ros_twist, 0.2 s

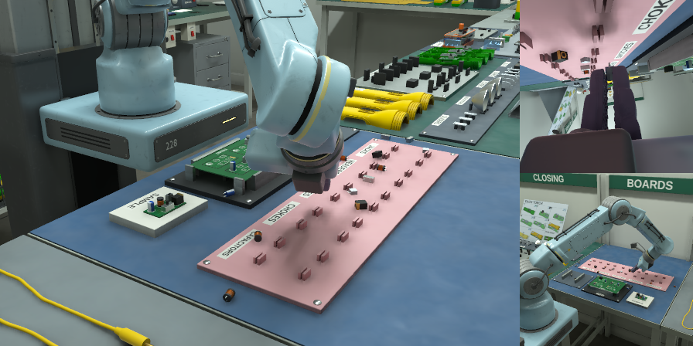R 557 -188 44, -19 65 -74, -96 -28 0, 6. Base. Camera 839 -766 319, -50 78 -38, 84 54 0

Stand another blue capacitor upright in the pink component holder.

twist: {linear: {x: 0.014, y: 0.097, z: -0.009}, angular: {x: 0.62, y: 0.12, z: -0.81}}
gripper: {position: 0.000}
cmd_vel: {linear: {x: 0.000, y: 0.000}, angular: {z: 0.00}}
